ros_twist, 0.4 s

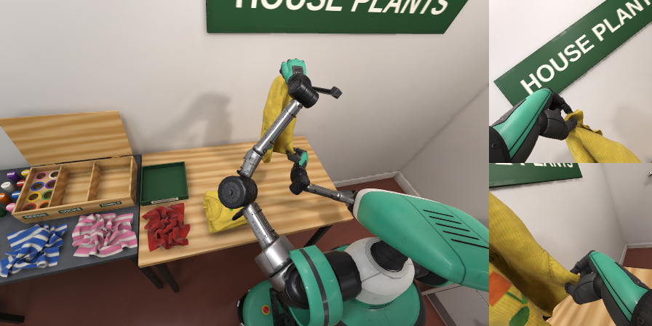R 580 6 251, 90 21 -38, 28 -95 14, 0, tips 12 41 122, 17 54 124, 7 45 63, -10 43 56, -22 41 51. L 636 62 570, 63 -17 -76, -73 19 -66, 0, tips 16 -43 122, 16 -59 124, 7 -45 62, -10 -43 56, -22 -42 51. Base. Camera -17 449 971, 60 -24 -76, -25 -96 10

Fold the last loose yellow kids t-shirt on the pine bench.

right_twist: {linear: {x: -0.008, y: -0.083, z: 0.013}, angular: {x: -0.23, y: 0.09, z: 0.15}}
right_gripper: {position: 0.000}
right_thumb: {thumb_x: 0.000, thumb_y: 0.000, thumb_z: 0.000}
right_index: {index_x: 0.000, index_y: 0.000, index_z: 0.000}
right_middle: {middle_x: 0.000, middle_y: 0.000, middle_z: 0.000}
right_ring: {ring_x: 0.000, ring_y: 0.000, ring_z: 0.000}
right_little: {little_x: 0.000, little_y: 0.000, little_z: 0.000}
left_twist: {linear: {x: -0.011, y: 0.014, z: -0.011}, angular: {x: 0.00, y: 0.04, z: 0.00}}
left_gripper: {position: 0.000}
left_thumb: {thumb_x: 0.000, thumb_y: 0.000, thumb_z: 0.000}
left_index: {index_x: 0.000, index_y: 0.000, index_z: 0.000}
left_middle: {middle_x: 0.000, middle_y: 0.000, middle_z: 0.000}
left_ring: {ring_x: 0.000, ring_y: 0.000, ring_z: 0.000}
left_little: {little_x: 0.000, little_y: 0.000, little_z: 0.000}
cmd_vel: {linear: {x: 0.000, y: 0.000}, angular: {z: 0.000}}
